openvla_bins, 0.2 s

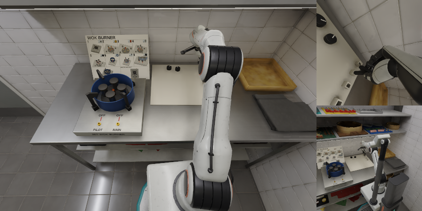R 325 -326 985, 50 53 69, 1 -80 61, 6, tips 21 52 177, 34 79 178, 9 79 178, -14 58 84, -30 58 76. Base. Camera 711, 0 -61 -80

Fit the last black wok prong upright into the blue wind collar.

128 122 120 128 128 128 0 128 128 128 128 128 128 128 128 128 127 129 126 128 129 126 128 128 128
